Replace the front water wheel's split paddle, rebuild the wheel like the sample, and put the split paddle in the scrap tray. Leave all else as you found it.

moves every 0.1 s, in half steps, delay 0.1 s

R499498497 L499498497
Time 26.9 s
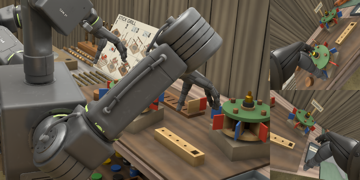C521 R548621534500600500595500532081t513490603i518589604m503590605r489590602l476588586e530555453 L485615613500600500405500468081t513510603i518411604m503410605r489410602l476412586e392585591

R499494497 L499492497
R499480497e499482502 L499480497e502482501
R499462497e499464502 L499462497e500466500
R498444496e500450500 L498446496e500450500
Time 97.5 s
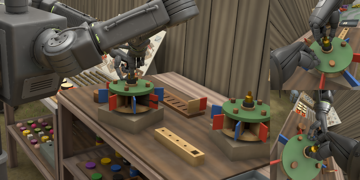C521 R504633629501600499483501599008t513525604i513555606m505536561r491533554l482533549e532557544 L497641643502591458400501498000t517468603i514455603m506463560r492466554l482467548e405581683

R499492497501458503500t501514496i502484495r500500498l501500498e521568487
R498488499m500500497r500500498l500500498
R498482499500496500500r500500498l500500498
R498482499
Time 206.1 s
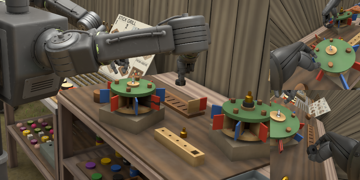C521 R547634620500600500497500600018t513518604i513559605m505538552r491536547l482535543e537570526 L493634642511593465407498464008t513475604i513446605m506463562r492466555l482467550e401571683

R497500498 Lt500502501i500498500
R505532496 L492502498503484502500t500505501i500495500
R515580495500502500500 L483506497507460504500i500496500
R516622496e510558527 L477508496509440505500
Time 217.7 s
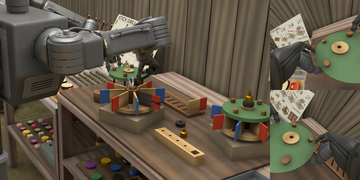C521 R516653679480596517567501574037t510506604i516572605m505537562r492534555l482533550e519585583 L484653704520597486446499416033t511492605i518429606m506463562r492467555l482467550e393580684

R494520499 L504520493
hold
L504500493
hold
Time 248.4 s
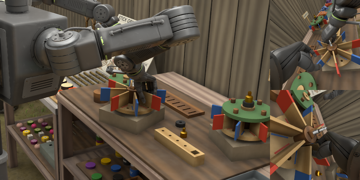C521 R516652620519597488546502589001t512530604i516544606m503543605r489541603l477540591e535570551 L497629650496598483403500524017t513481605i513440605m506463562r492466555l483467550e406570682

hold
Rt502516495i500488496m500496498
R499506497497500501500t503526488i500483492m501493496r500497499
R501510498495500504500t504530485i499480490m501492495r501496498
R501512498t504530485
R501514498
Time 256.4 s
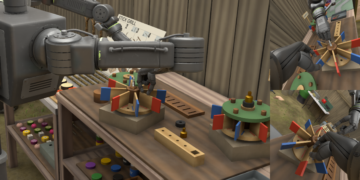C521 R516644619494600504423493563004t513528603i513552603m505536562r492534555l482533550e539585533 L497629650496598483403500524017t513481605i513440605m506463562r492466555l483467550e407571682

Rt499488504i498509504m500500502r500500501l500500501
Rt499486504i498513505m500500502
Ri497514505
Rt499486504i497516505r500500501
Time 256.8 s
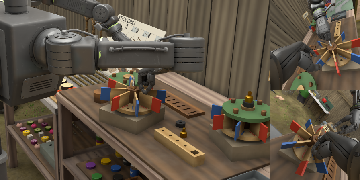C521 R516644619495600504423494563000t513535601i514545602m505536562r492534554l482533549e539585534 L497629650496598483403500524017t513481605i513440605m506463562r492466555l483467550e407571682

Rt499485504i497518505
Rt499484504i496520505
Rt499484504i496522505
Rt500483503i496523504
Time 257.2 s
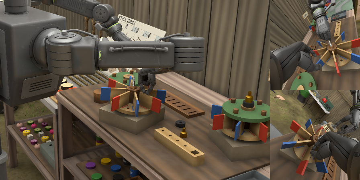C521 R517644619496600504423494563000t513531603i514546603m505536562r492534555l482533550e539585534 L497629650496598483403500524017t513481605i513440605m506463562r492466555l483467550e407571682

Rt500482502i496527503
R498524499t500482502i496529503
R498516499t500483501i496530502
R497510501t500486501i496532502
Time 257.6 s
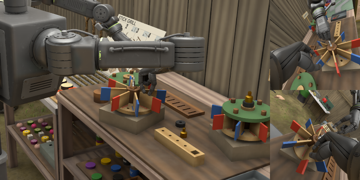C521 R517644619496600504423495563007t513522604i514547603m505536562r492534555l482533550e539584533 L497629650496598483403500524017t513481605i513440605m506463562r492466555l483467550e407571682

R496500500i496533501
R497488498t500498500i497532501
R500480496t500510499i499510501
R503476495t502525495i504472496m500500499r500500498l500500499
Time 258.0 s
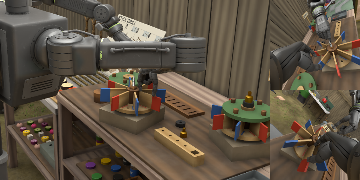C521 R517643618495600503422495563033t512509605i510574606m505536562r492534555l482533550e539584533 L498630650496598483403500524017t513481605i513440605m506463562r492466555l483467550e406571682

Rt503535490i507455489m500500497l500500498
Rt503533487i507459484r500500497l501500498
Rt499490503i499508502m500500502r500500502l500500501
Rt498486504m500500502r500500502
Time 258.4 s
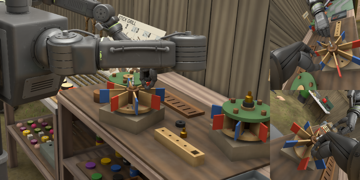C521 R518640618496600503422495563000t514536600i515543601m505536560r492534553l482533548e539583532 L498629650496598483403500524017t513481605i513440605m506463562r492466555l483467550e406571682

hold
Rm500500501
R498476499t500494500i500506500 L490502517500488500500t500505500i500495500
R497432501t500489500i500511500e498468503 L480506551498464499500t500511500i500489500
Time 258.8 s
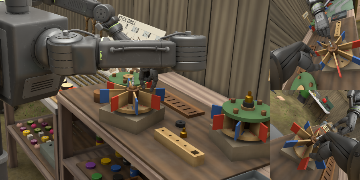C521 R518640618496600503422495563011t512522604i513556605m506536562r492534555l482533550e539583532 L498629651496598483403500524017t513481605i513440605m506463562r492466555l483467550e406571682

R492406523t500485500i500515500e496458519 L471510583497442498500t500512500i500488500
R480410558i500512500e493460556 L464512599495430497500
R477440588500506500500e490472586 L461514604495428497500
R480472604499518502500e487484592 L462514605497428498500
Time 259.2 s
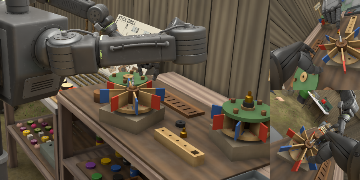C521 R517627621496600503423495563032t512509604i513570605m506536563r492534555l482533550e539577534 L494631662502598481400501496034t513492605i513428606m506463562r492466555l483467550e399568682

R489492600499536506500e486488577 L465514605497428498500e454508504
R496504588498554511500e486488557 L466512603497428498500e459526507
R503508575497568512500 L465514600497426498500
R505508572497574512500 L465512600497426498500
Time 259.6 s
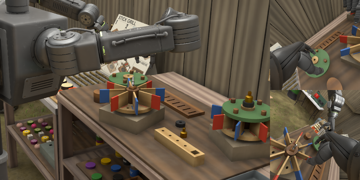C521 R515624639493600502435494575036t512506604i513572605m506536563r492534555l482533550e536574548 L488634680511597480411501455036t513494605i513427605m506463562r492466555l483467550e390569683

R509510572497576512500 L467520594498428499500
R510510575497578512500e470452552 L470530584498430499500
R511512573497578512500 L476556569498444499500
R511510573497578512500 L483590550498466499500e522538506
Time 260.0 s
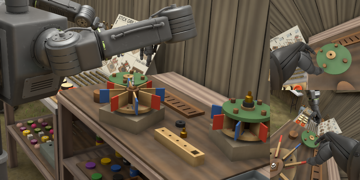C521 R516626652486599504474493596036t512506604i513572605m506536563r492534555l482533550e533569556 L483637697520597484438500422036t513494605i513427605m506463562r492466555l483467550e386573684

R509512572497576512500 L489594528
R510512570498576511500e433456584 L494564510
R509514565498576511500e435472580 L497526501503498499500
R508520558498578511500e443494576
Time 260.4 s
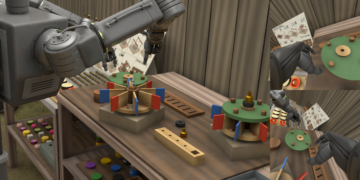C521 R517628665481598508519495598036t512506604i513572605m506536563r492534555l482533550e523559569 L481651704522596486450499413036t513494605i513427605m506463562r492466555l483467550e389579684

R507538552498568511500e458528568
R507564548498550508500e480570558
R506594538500530504500e500604544 L501498498
R504618521e511620529
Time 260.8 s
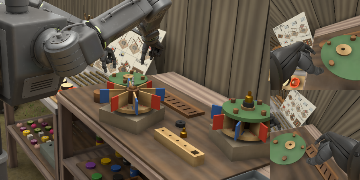C521 R518634676480597514556500583036t512506604i513572605m506536563r492534555l482533550e516561580 L480652704523596487451500413036t513494605i513427605m506463562r492466555l483467550e389580685

R502608504e513604514
R500570496e508568507
R500530493501502498500
hold
